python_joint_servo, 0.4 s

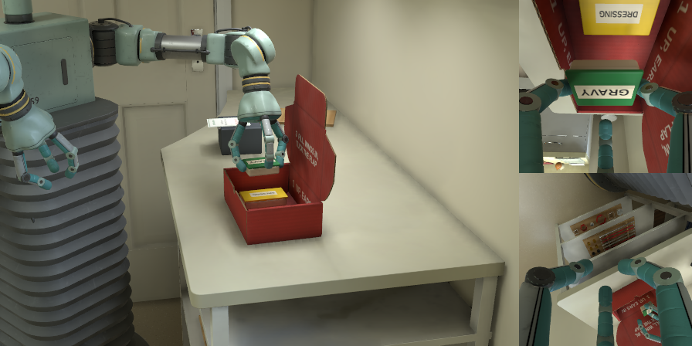R joints 86 59 -68 114 -103 106 112, 429 -217 169, -1 42 -91, -3 90 43, 35, tips 0 -26 146, 22 13 146, -22 12 146. L joints 87 36 -77 88 -127 95 107, 623 158 126, 31 -23 -92, 13 97 -20, 68, tips 0 45 147, 39 -24 147, -31 -18 146. Torso joints 335. Base. Camera 1481 -909 641, -59 72 -37, 78 63 0
right.servo_j([1.501, 1.033, -1.181, 1.990, -1.800, 1.845, 1.954])
right.gripper.move(0.035)
right.move_thumb(0.000, -0.026, 0.146)
right.move_index(0.022, 0.013, 0.146)
right.move_middle(-0.022, 0.012, 0.146)
left.servo_j([1.526, 0.631, -1.341, 1.544, -2.222, 1.660, 1.873])
left.gripper.move(0.068)
left.move_thumb(0.000, 0.045, 0.147)
left.move_index(0.039, -0.024, 0.147)
left.move_middle(-0.031, -0.018, 0.146)
torso.move(0.335)
base.move(0.000, 0.000, 0.000)

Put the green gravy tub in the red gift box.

right.servo_j([1.501, 1.035, -1.179, 1.992, -1.799, 1.844, 1.955])
right.move_index(0.022, 0.012, 0.147)
left.servo_j([1.505, 0.566, -1.348, 1.414, -2.217, 1.615, 1.804])
left.gripper.move(0.052)
left.move_thumb(0.000, 0.035, 0.145)
left.move_index(0.028, -0.014, 0.145)
left.move_middle(-0.027, -0.016, 0.145)
